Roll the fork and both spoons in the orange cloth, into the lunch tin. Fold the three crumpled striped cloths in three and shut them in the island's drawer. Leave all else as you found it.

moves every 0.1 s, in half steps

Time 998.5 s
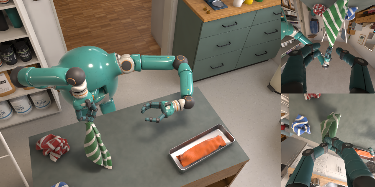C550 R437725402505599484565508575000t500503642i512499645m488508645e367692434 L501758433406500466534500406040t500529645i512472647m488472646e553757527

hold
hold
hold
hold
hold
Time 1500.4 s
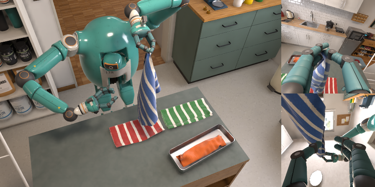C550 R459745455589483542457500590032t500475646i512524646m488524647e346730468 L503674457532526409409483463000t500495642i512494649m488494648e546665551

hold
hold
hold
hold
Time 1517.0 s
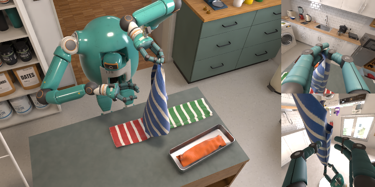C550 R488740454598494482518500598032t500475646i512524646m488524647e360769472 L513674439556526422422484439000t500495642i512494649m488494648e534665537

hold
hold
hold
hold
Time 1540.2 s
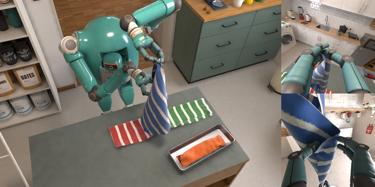C550 R516736452566500425575500566045t500469645i512531647m488531647e425790494 L513674439556526421422484439000t500495642i512494649m488494647e534665537

R491502498500482500500t500502500i500499500m500498500
R492502500500484500500t500513497i500490498m500490498
R492502500500484500500t500503500i500497500m500497500
R491502498500482500500t500507498i500495499m500495499
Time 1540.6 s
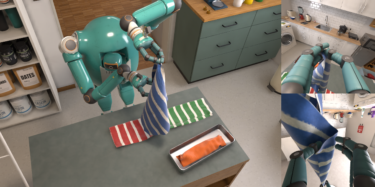C550 R514737452575501434566500575034t500475644i512527646m488526646e419791490 L513674439556526421422484439000t500495642i512495649m488494647e534665537

R491500498500482500500t500496501i500501501m500501501
R494500499500484500500t500497501
R494500499500484500500
R494500499502484502500
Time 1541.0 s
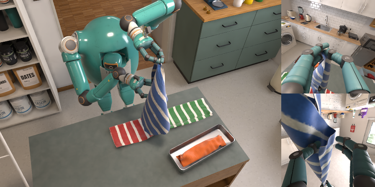C550 R513737452583501444556500583037t500472645i512527647m488527647e412790486 L513674439556526421422484439000t500495642i512494649m488494648e534665537

R493498497502484502500
R493498497500482502500
R494500499500482502500
R496500499502484502500
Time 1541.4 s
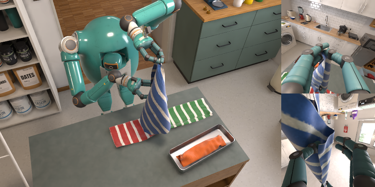C550 R512737452589503455545500589038t500472645i512527647m488527647e405787480 L513674439556526421422484439000t500495642i512495649m488494647e534665537

R496500499503484504500
R495498497501484504500
R495498497500482502500
R495498497502484502500
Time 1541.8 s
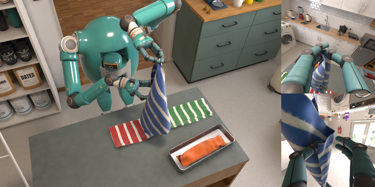C550 R511737452594505466534500594038t500472645i512527647m488527647e399782475 L513674439556526421422484439000t500495642i512495649m488494647e534665537

R496498499
R498500500500496500500
hold
hold
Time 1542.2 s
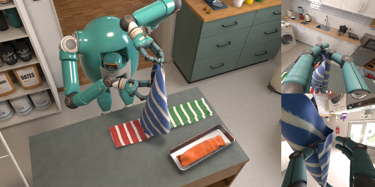C550 R511737452595506469531500595038t500472645i512527647m488527647e396780473 L513674439556526422422484439000t500495642i512495649m488494647e534665537

hold
hold
hold
hold
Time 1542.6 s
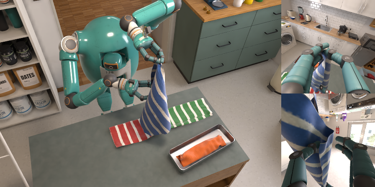C550 R511737452595506469531500595038t500472645i512527647m488527647e396780473 L513674439556526422422484439000t500495642i512495649m488494647e534665537

hold
hold
hold
hold
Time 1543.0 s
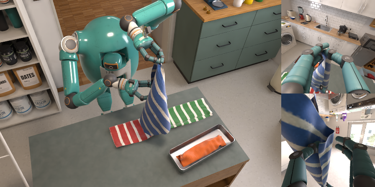C550 R511737452595506469531500595038t500472645i512527647m488527647e396780473 L513674439556526422422484439000t500495642i512495649m488494648e534665537

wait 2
R500498500t500505500i500495500m500495500
R500498498500498500500
R500498498500496500500t500505500i500495500m500495500
R498500498500494500500t500505500i500495500m500495500
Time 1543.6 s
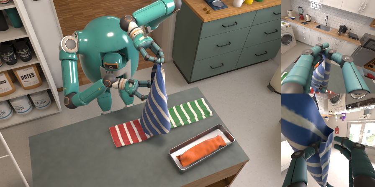C550 R511737452595506471529500596028t500477645i512522647m488522647e395780472 L513674439556526422422484439000t500495642i512495649m488494647e534665537

Rt500505500i500495500m500495500
R500498500500496500500t500505500i500495500m500495500
R500498500500496500500t500505500i500495500m500495500
R498498498500496500500t500505500i500495500m500495500
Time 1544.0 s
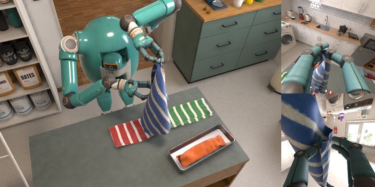C550 R510736452596506474526500596016t500483645i512517647m488516647e394778471 L513674439556526422422484439000t500495642i512495649m488494647e534665537

R498498498500496500500t500505500i500495500m500495500
R500498500500494500500t500505500i500495500m500495500
R500500500t500505500i500495500m500495500
R500500498500496500500t500505500i500495500m500495500
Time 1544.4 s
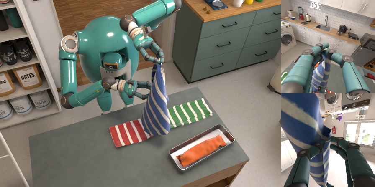C550 R510736452597506477523500597004t500489645i512511647m488511647e392777470 L513674439556526422422484439000t500495642i512495649m488494647e534665537

Rt500505500i500495500m500494500
Rt500505500i500495500m500494500
Rt500505500i500495500m500494500
Rt500506499i500494499m500493499
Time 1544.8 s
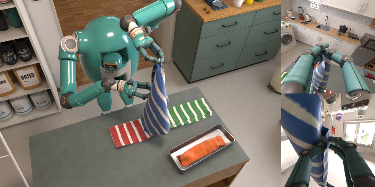C550 R510736451597506478522500597000t500493646i512507648m488506648e392776469 L513674439556526422422484439000t500495642i512495649m488494647e534665537

Rt500502499i500493499
Rt500507497i500495498m500494497
Rt500517491i500487494m500486493
Rt500526485i500481489m500480489
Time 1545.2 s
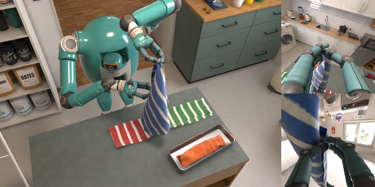C550 R510736451597506478522500597000t500493646i512505647m488505648e392776469 L513674439556526422422484439000t500495642i512495649m488494647e534665537

Rt500529482i500479488m500477487
Rt500528483
hold
hold
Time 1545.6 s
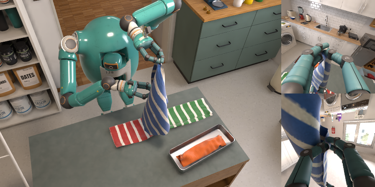C550 R510736451597506478522500597000t500494646i512504646m488505647e392776469 L513674439556526422422484439000t500495642i512495649m488494648e534665537

hold
hold
hold
hold
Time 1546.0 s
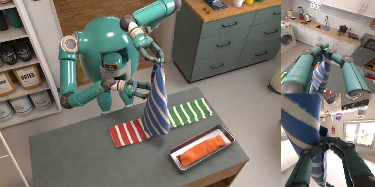C550 R510736451597506478522500597000t500494646i512504646m488505647e392776469 L513674439556526422422484439000t500495642i512495649m488494647e534665537

hold
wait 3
R482492510496498509500e488488492 L496492513500496510500
R463482517493498518500 L493484526502492520500
R455476519492498520500 L492480534502490522500
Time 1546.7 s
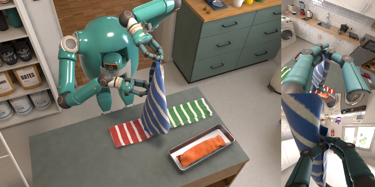C550 R505734454597513478521505598000t500494646i512504646m488505647e389773467 L512672443556532424426477436000t500495642i512495649m488494647e533664538

R457478519492496522500 L494484532503490524500
R458480516492496522500 L497486529503490524500
R460478514492498522500 L497488529503490524500
R460476514492498520500 L498490531502492522500
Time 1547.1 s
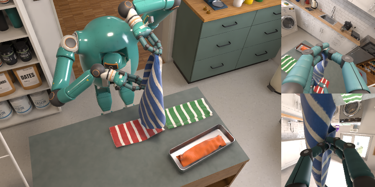C550 R496730457594527479518515597000t500494646i512503646m488505647e382761462 L511670449555543428436466431000t500495642i512495649m488495647e533662540

R458474514494496520500 L498490531502492522500
R458476514494496520500 L500490531502492522500e501492514
R460476512494498520500 L502492530502490522500e503492518
R459474510494498520500 L502494530502490520500
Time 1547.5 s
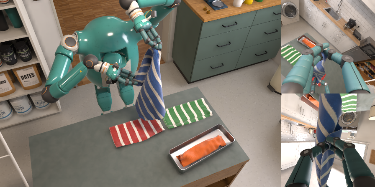C550 R486724460590539478514522597000t500495646i512503646m488505647e376750459 L511668456552553432447458427000t500495642i512495649m488495647e534661543

R460470512493498518500 L502492530502492520500
R460476512493498518500 L503498528504492522500
R461472510494498520500 L501498528504492522500
R461472510494498520500 L500500531502492520500
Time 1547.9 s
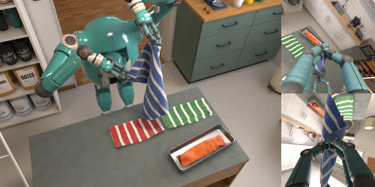C550 R477719462584550477509529595000t500495646i512503646m488505647e372738458 L511668463546562436458452423000t500495642i512495649m488495647e535660546

R461470510493496518500 L502504532502492520500
R463468509493496518500 L502506530502492520500
R463468509494498520500 L504508530502492520500
R463468509494498520500 L502510530502492520500
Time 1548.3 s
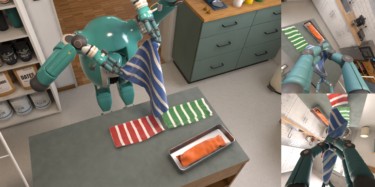C550 R469712464577560476503534594000t500495646i512503645m488505647e369727458 L511669470540569439470447420000t500495642i512495648m488495647e539661549

R463468509493498518500 L500512531504492522500
R463470511493498518500 L494514532504492522500
R463470511494498520500 L492518532502492522500
R466470513494498522500 L490522532503490524500
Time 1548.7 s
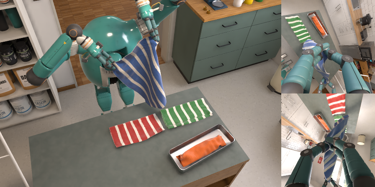C550 R460706466568568474496539592000t500495646i512502645m488505647e368717459 L510673477532575443484445418000t500495642i512495649m488495647e543662552

R466470513492498522500 L490528534503490524500
R466472515492498522500 L488534535503490524500
R469474516492498522500e500450512 L486536535505490526500
R470478516492498522500e493444518 L486534533505492526500e523510522
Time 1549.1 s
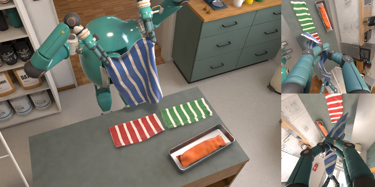C550 R453700470557577470488544589000t500495646i512502645m488505647e369706462 L507681484522582447500445416000t500495641i512495648m488495647e548665555

R473480517492496522500e488444523 L486534533503492524500
R475482519492496522500e488446525 L484532534503490524500
R475484519492498520500e489448527 L482532532503490524500
R477490517494498520500e492456524 L481536526503492526500
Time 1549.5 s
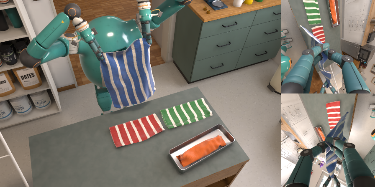C550 R447697473545583466479546586000t500495646i512502645m488505647e366694467 L503688491511585449515448416000t500495641i512495648m488495647e552667560

R479490518494498522500e495454525 L479532527503492526500
R481490520492498522500e497454527 L477532527505490524500
R481494520492498520500e498462523 L476532525504492522500
R489496514e499478515 L485518515501494514500
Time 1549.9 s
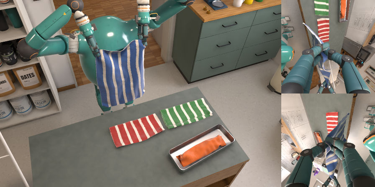C550 R442695477533586462471548583000t500495646i512502645m488505647e365685472 L498695497500587451529453417000t500495641i512495649m488495647e556669564

R497502505499500504500e500496502 L495508505501498506500
Ri500483491e501494504
hold
hold
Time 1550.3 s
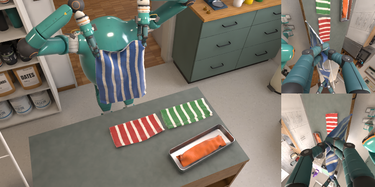C550 R442695477532587462471547583000t500495646i512502645m488505647e365684473 L497695497499587451529453417000t500495641i512494649m488495647e557670564

hold
hold
hold
R500500498
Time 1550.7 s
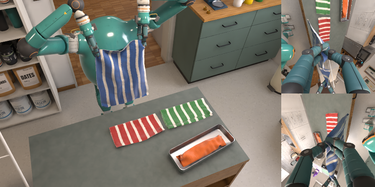C550 R442695478532587462471548583000t500495646i512502645m488505647e365684473 L497695497499587451529453417000t500495641i512494649m488495647e557670564

hold
hold
hold
hold
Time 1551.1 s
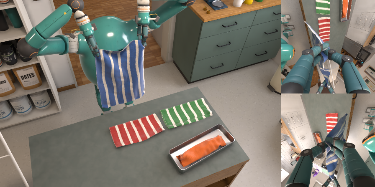C550 R442695478532587462471548583000t500495646i512502645m488505647e365684473 L497695497499587451529453417000t500495641i512494649m488495647e557670564

hold
hold
hold
hold
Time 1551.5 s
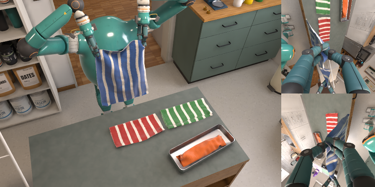C550 R442695477532587462471548583000t500495646i512502645m488505647e365684473 L497695497499587451529453417000t500495641i512494649m488495647e557670564

hold
hold
hold
hold
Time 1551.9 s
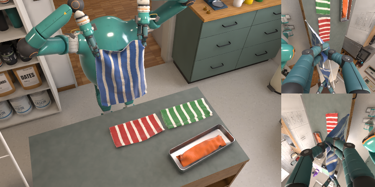C550 R442695477532587462471548583000t500495646i512502645m488505647e365684473 L497695497499587451529453417000t500495641i512494649m488495647e557670564

hold
hold
hold
hold
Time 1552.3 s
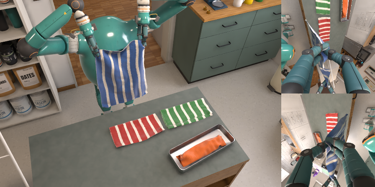C550 R442695477532587462471548583000t500495646i512502645m488505647e365684473 L497695497499587451529453417000t500495641i512494649m488495647e557670564

hold
hold
hold
hold
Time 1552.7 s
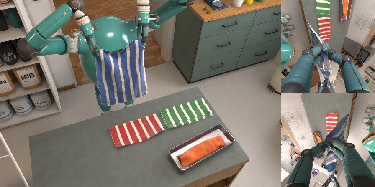C550 R442695478532587462471548583000t500495646i512502645m488505647e365684473 L497695497499587451529453417000t500495641i512494649m488495647e557670564

hold
hold
hold
hold
